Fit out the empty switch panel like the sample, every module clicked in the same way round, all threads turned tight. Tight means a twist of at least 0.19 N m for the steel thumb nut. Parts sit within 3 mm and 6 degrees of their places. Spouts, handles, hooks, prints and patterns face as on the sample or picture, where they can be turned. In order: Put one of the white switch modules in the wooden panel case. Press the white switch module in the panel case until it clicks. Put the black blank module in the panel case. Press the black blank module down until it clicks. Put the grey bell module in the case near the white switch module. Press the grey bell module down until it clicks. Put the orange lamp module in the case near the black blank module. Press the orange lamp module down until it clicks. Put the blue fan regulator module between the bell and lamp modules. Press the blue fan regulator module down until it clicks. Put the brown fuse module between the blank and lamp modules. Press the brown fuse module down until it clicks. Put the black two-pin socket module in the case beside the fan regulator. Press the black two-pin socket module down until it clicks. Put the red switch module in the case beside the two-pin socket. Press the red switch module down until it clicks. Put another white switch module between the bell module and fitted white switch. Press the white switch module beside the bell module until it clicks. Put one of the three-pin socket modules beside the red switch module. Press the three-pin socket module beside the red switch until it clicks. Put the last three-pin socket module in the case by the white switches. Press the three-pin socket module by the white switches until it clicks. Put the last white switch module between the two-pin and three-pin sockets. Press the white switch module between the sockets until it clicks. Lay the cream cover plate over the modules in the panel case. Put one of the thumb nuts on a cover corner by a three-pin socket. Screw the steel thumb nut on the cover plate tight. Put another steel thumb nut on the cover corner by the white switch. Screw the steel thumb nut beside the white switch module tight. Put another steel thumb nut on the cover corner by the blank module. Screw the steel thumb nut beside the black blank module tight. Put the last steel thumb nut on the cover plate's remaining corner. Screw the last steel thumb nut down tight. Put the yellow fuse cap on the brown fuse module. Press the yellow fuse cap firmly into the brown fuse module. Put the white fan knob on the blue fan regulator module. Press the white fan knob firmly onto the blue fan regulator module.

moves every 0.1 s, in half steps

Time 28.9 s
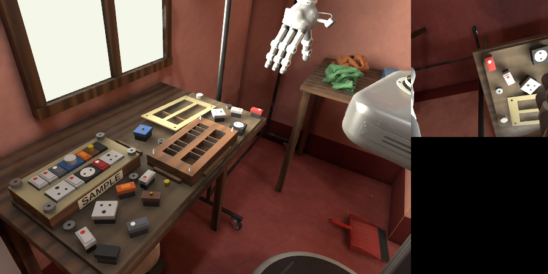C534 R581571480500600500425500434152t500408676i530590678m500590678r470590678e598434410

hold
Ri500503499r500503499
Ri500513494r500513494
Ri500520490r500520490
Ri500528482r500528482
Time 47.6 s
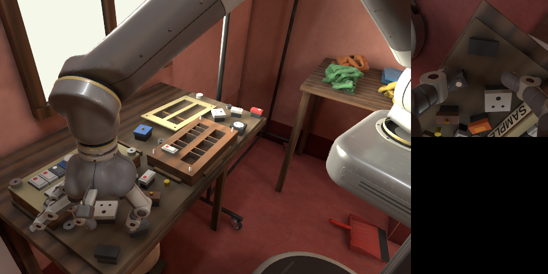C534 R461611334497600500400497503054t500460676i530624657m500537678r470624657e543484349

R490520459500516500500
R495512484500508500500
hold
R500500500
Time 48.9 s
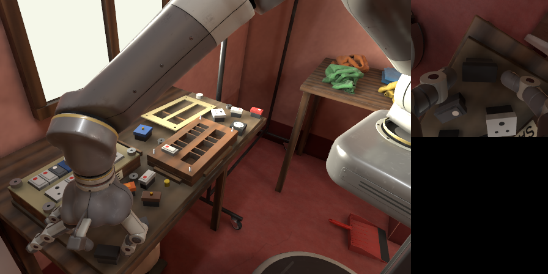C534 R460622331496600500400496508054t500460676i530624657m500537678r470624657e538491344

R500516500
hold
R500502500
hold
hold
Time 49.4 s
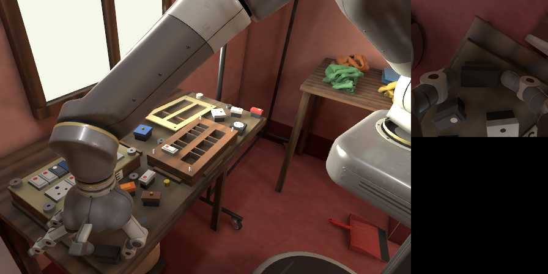C534 R460624331496600500400496508054t500460676i530624657m500537678r470624657e538492344

Rt500505500m500496500
Rm500495500
Rt500506500m500495500
Rt500506500m500495500
Rt500505499i500499501m500493499r500499501
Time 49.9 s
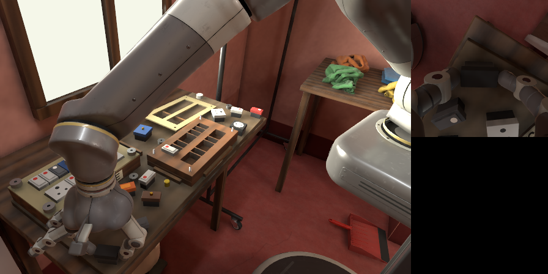C534 R460624331496600500400496508044t500466676i530624657m500533678r470624657e538492344

Rt500512497i500494505m500482495r500494505
R501498502t500518494i500493506m500472490r500493506
R505482509500502500500i500492506m500474491r500492506
R509464521500504500500i500492506m500475492r500492506
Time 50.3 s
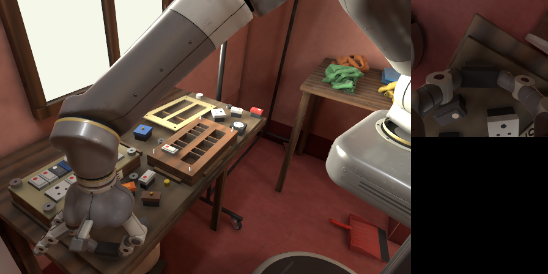C534 R460622332496600500400496508040t500467676i530618663m500530678r470618663e538491345

R518442545500506500500t500516496i500492506m500476493r500492506
R527430568499508498500t500515496i500492505m500477493r500492505
R537434591499510498500i500492505r500492505
R544448606502512499500t500514496i500492505m500478493r500492505e543446540
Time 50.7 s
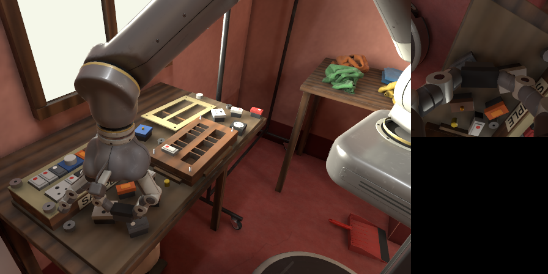C534 R467608349496600500401496515040t500467676i530607670m500531678r470607670e546479352

R547470616502514499500i500492505r500492505e535458541
R551490624499514498500i500492505m500479494r500492505
R550500629499514498500i500493504r500493504
R551500631502514499500
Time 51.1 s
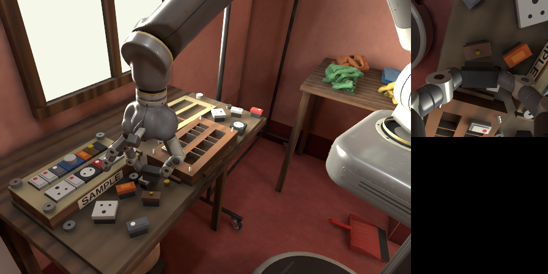C534 R478605376496600500404496526040t500467676i530598675m500531678r470598675e553471363

R552500628502516499500
R553500627502516499500
R553500629502514499500
R552500628500514500500t500513497i500499500m500480494r500499500
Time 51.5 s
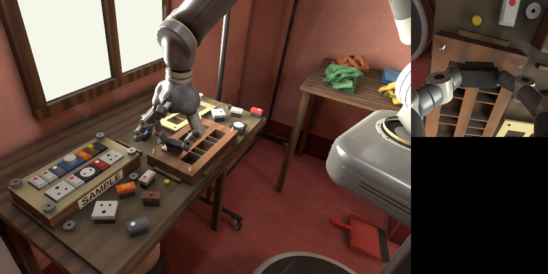C534 R489605404496600501407496537040t500467676i530597676m500531678r470597676e557467375

R552500628500516500500
R552500628502516499500
R549500622502514499500i500498500r500498500e506506546
R546502614502512499500e504510546
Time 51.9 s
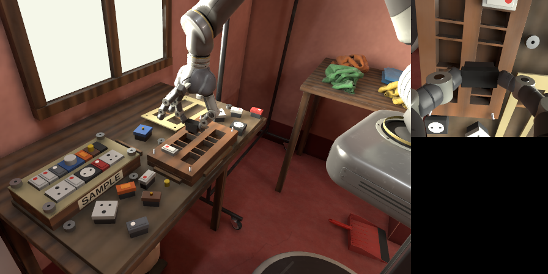C534 R499605428496600502411496546040t500467676i530596676m500531678r470596676e560468387

R540510601500512500500m500481494e498514545
R535516585500510500500t500512497
R525518560502508499500
R516514539
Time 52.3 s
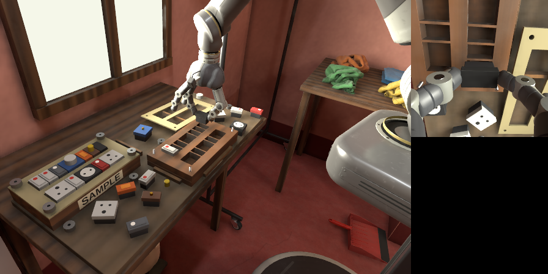C534 R507609448497600502415497553040t500467676i530594676m500531678r470594676e559471396

R507508518
hold
R500500500
hold
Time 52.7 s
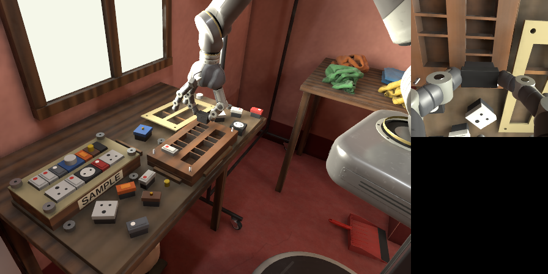C534 R507609450497600502415497553040t500467676i530594676m500531678r470594676e559472397

R500500500
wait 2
R500504500500500503500
R500508500
R502512499
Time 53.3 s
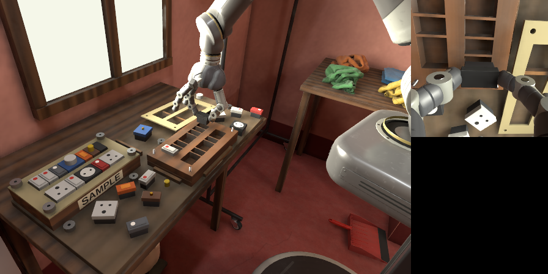C534 R507611450496600502415496553040t500467676i530594676m500531678r470594676e559472398

R500516497501500502500
R499520498
R500522500
R500522500
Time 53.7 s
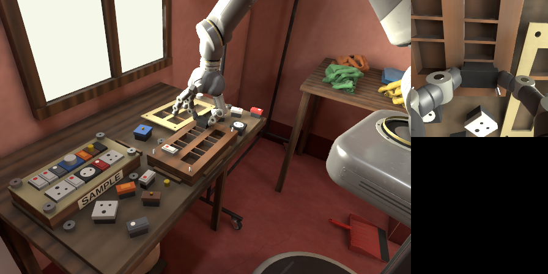C534 R507615449495600503415495553040t500467676i530594676m500530678r470594676e558473399

R500518500
R500514500t500513496m500480494
R500512500
Rt500514496m500479494
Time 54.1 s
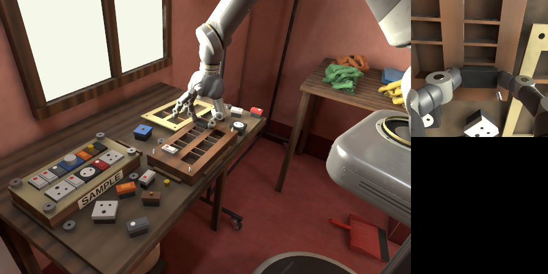C534 R507617449496600503415495553040t500467676i530594676m500530678r470594676e556475400

Rt500515496m500478493
Rt500516496m500476493
Rm500476492
Rt500512497m500482495
R500504500498498501500t500504499m500494499
Rt500499500m500501500
R500502500500498500500t500498500m500502500
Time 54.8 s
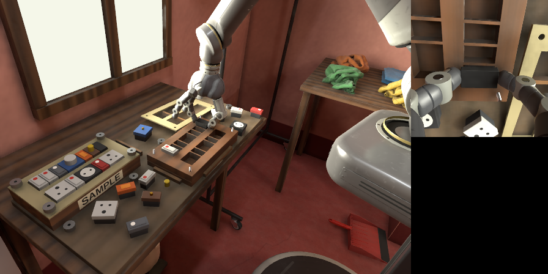C534 R507617449495600502415495552043t500466676i530594676m500532678r470594676e557475401

Rt500496500m500503500
R500492500501498502500t500495500m500503500
R501482502t500494500i500514493m500504500r500514493
R494468505500500500500t500496500i500517491r500517491
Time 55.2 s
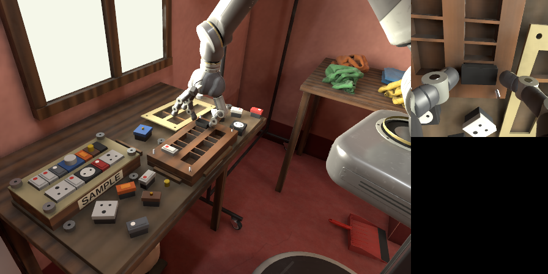C534 R507616449495600502414494551050t500462675i530596675m500535678r470596675e558474400

R483464511i500521488r500521488
R469476519499502498500i500515490r500515490
R462490526499504498500i500512491r500512491
R465502523i500509493r500509493
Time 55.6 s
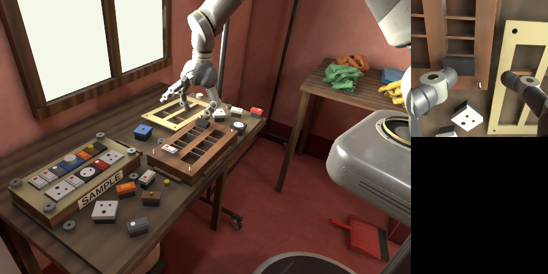C534 R500610454496600502415496553053t500460675i530619661m500537678r470619661e556475400

R476506514499500498500
R489510506i500504497r500504497
R497514503
R500518500
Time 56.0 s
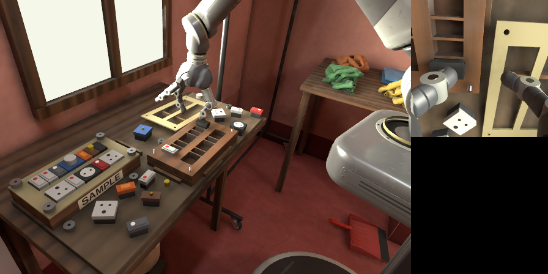C534 R498613455497600501415497553054t500460675i530625657m500537678r470625657e553479402

R502522499
R502530499t500500501
R502538499
R500536500
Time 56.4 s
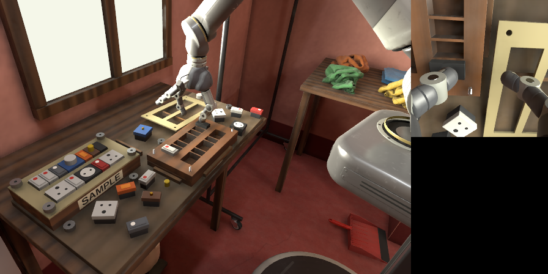C534 R498615455498600501415498553052t500461675i530625657m500537678r470625657e552480403

R499540498t500499502
hold
Rt500498503
hold
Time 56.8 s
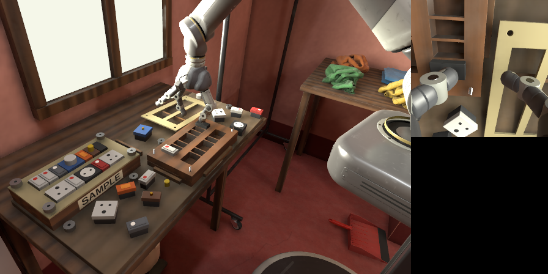C534 R498615455500600500415500553052t500461674i530625657m500537678r470625657e551482403

hold
R502526499t500498503
R500514497
R500494497t500497503
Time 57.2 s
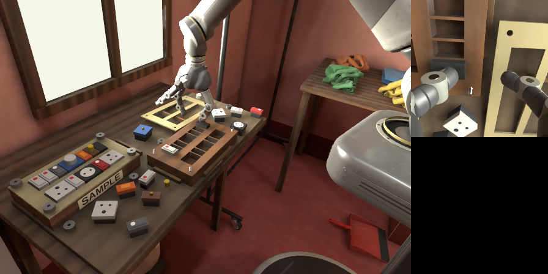C534 R498615455500600500415500553053t500461676i530625657m500537678r470625657e551481403

R500476490
R493468469504494505500t500498501
R487472446503486503500t500501499
R480486421501478502500
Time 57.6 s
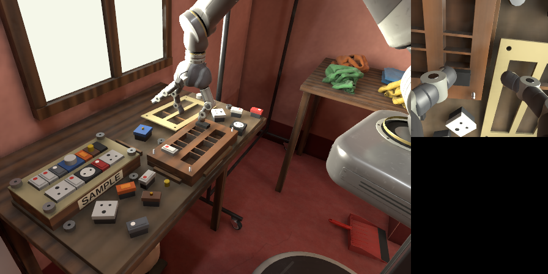C534 R497610449497600501412497548055t500459678i530625657m500537678r470625657e555476398

R475496402501474502500t500501498
R470500383500468500500
R467500370500466500500
R465502364500464500500e494490441
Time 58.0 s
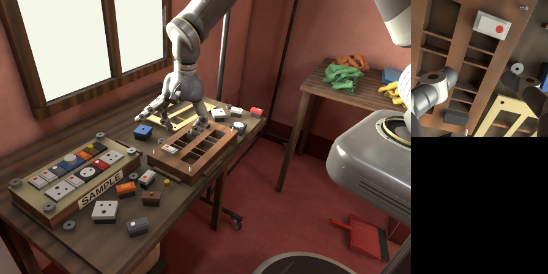C534 R489609420496600501403496523054t500460676i530625657m500537678r470625657e555471388

R465500364500464500500
R464500362500464500500
R466500363499464498500
R466500363499464498500
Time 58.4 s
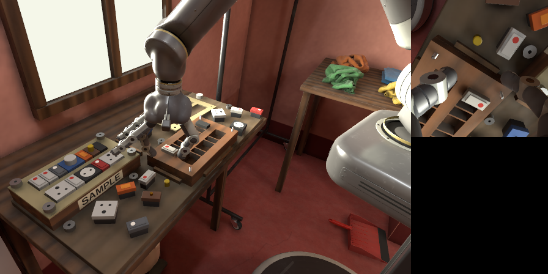C534 R482609390497600500400497496054t500460676i530625657m500537678r470625657e553471376

R465500364500464500500
R466500368498464501500
R469502376498466501500
R472510389500470500500
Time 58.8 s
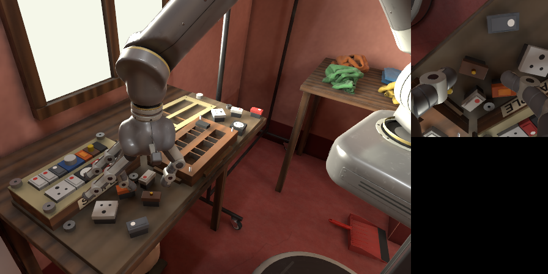C534 R475609361497600499405496469054t500460676i530625657m500537678r470625657e550473366

R478518405500476500500
R485520433498482501500
R490516459498488501500
R495508481
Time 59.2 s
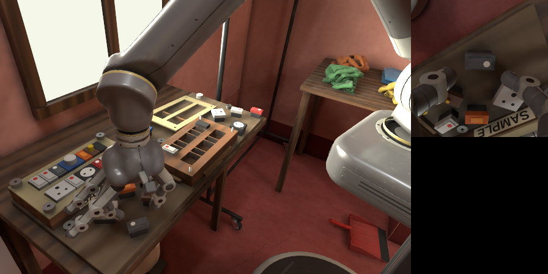C534 R472613348497600499409497458054t500460676i530625657m500537678r470625657e546477360

hold
hold
hold
hold
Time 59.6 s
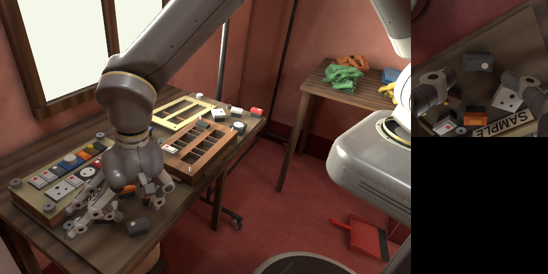C534 R471613348497600499409496458054t500460676i530625657m500537678r470625657e546478360

R500508500
R501514502
R501524502
R500530503500498500500
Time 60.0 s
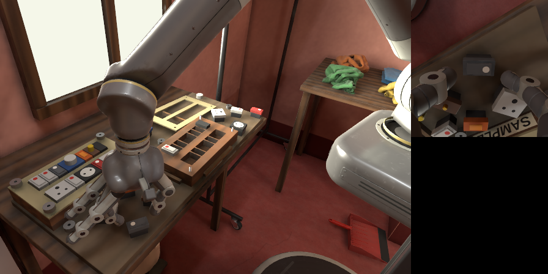C534 R472616348497600498409496458054t500460676i530625657m500537678r470625657e545479360

R498532501
R500530500
R502524499
R503518500
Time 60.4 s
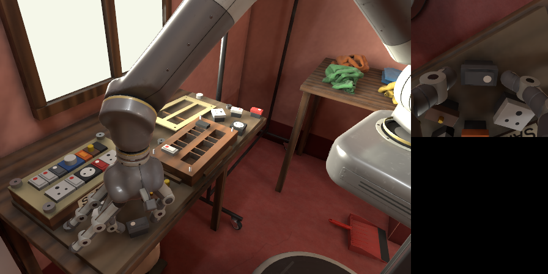C534 R471623348497600498410497457054t500460676i530625657m500537678r470625657e542483359

Re497504493
hold
hold
R500500500
Rt500504500m500496500
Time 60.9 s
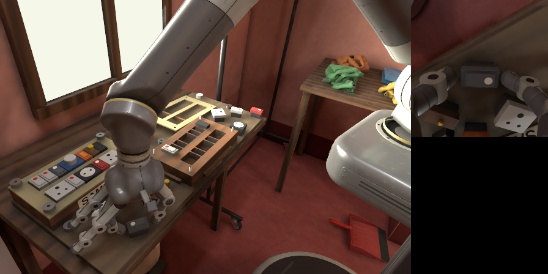C534 R472624348497600499410496457054t500460676i530625657m500537678r470625657e541483359

Rt500505500m500495500
hold
Rt500505500m500495500
Rt500501500m500499500
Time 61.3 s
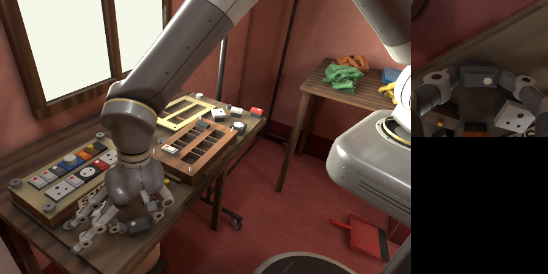C534 R472624348497600498410496457044t500465676i530625657m500532678r470625657e541483359

Rt500505499i500499501m500492498r500499501
Rt500512497i500495504m500481494r500495504
Rt500519494i500492507m500471490r500492507
R500496500t500519494i500492507r500492507
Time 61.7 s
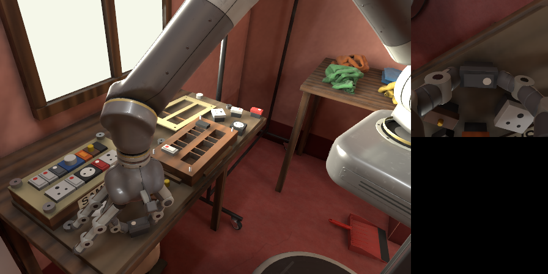C534 R472624348497600498410496457040t500466675i530621661m500530677r470621661e541483359

R501482502500502500500t500520494i500492506m500472490r500492506
R502464509500504500500i500492506r500492506
R507442528500510500500i500492505r500492505
R513430551500520500500i500492505r500492505
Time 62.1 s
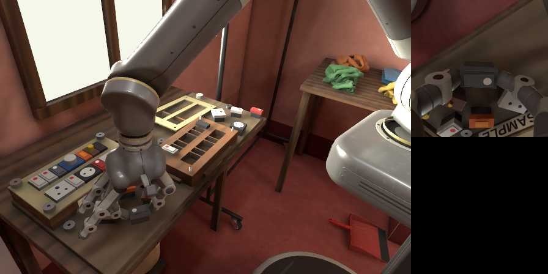C534 R472614352496600499407496463040t500467675i530610669m500529677r470610669e545478360

R520434576500530500500i500493504r500493504
R525450598499536498500i500492504r500492504
R528472614499542498500
R532490626500548500500i500493503r500493503
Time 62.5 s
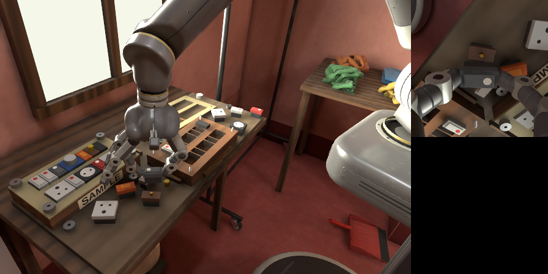C534 R478605375496600499400496492040t500467675i530601673m500529677r470601673e553470367

R534500629500550500500i500493503r500493503
R534500632502552499500
R533502630502550499500
R531504621502546499500
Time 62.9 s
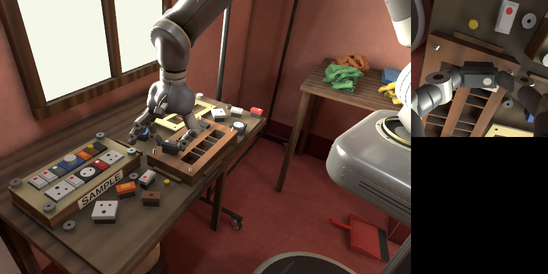C534 R485606403496600501405496530040t500467675i530595676m500529677r470595676e555469376

R527510607500540500500
R523516589500534500500e489514524
R516516564502526499500
R509512539502516499500
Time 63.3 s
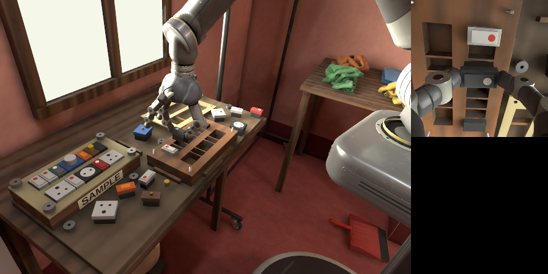C534 R490609421497600501414497552040t500467675i530595676m500529677r470595676e554471382

R505508519
R502504506501502502500
hold
hold
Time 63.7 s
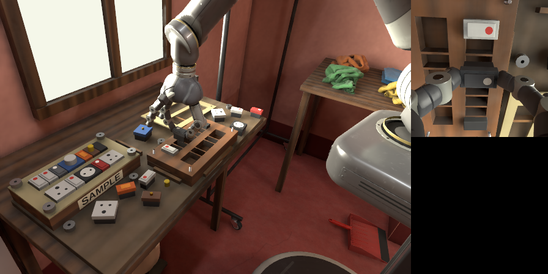C534 R490610422497600502415496553040t500467675i530595676m500529677r470595676e553472383

R500500500
hold
hold
R500504500
R498508501497500500500
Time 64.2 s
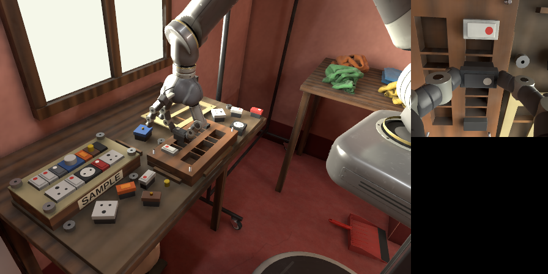C534 R490610422497600502415496553040t500467675i530595676m500529677r470595676e553472383

R498512501
R501516502
R500520500
R500522500
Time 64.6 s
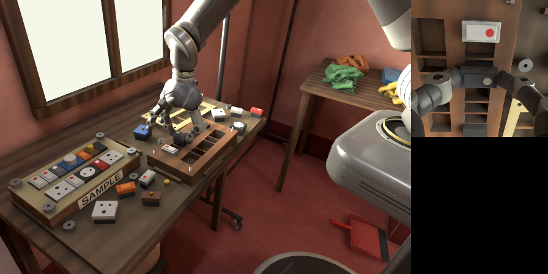C534 R490614422497600501415497553040t500467675i530595676m500529677r470595676e551474385

R500522500
R502518499
R500514500
R500514500
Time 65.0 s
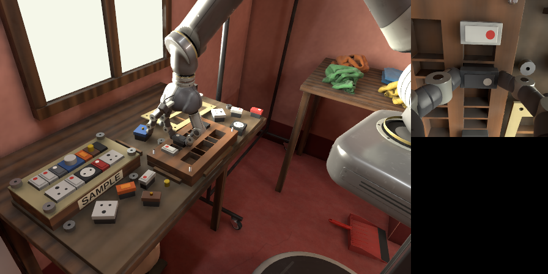C534 R490617422497600501415497553040t500467675i530595676m500530677r470595676e549476386

R500514500
hold
hold
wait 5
R500504500t500513496m500480494
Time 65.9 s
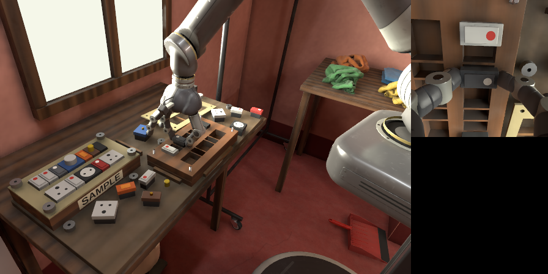C534 R490618422497600501415497553040t500467675i530595676m500530677r470595676e549476386

R500502500500498500500t500504499m500494499
Rt500499500m500501500
R500500500501498502500t500498500m500502500
R500492500t500497500m500503500
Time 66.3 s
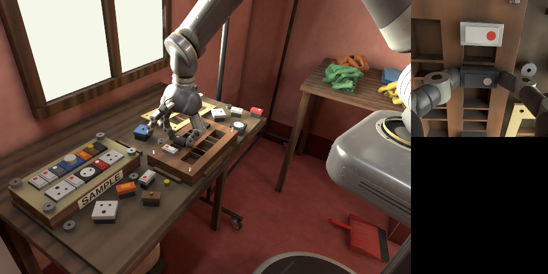C534 R490618422497600501415497552044t500465675i530595676m500532677r470595676e549476386

R498478501500498500500t500496500m500503500
R491464505
R482460512500500500500i500502499m500503500r500502499
R468472521500502500500i500514493r500514493
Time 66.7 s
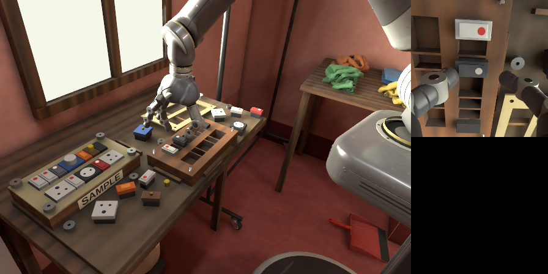C534 R487610424497600501415497552050t500462675i530596675m500535677r470596675e551474385

R459488525500504500500i500520489m500502500r500520489
R467502519t500499501i500517490r500517490
R482508512i500516489m500501501r500516489
R494510505i500511491r500511491
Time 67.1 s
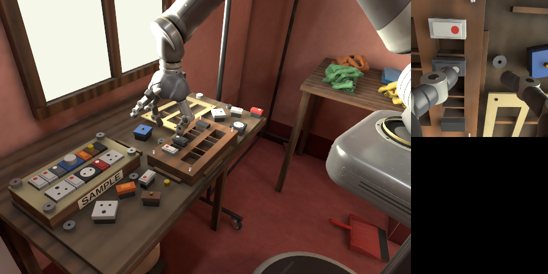C534 R481610428497600501415497553053t500461676i530616664m500537678r470616664e548478387

R498514501i500508493r500508493
R500518500i500503497r500503497
R502524499i500505496r500505496
R502534499i500505496r500505496
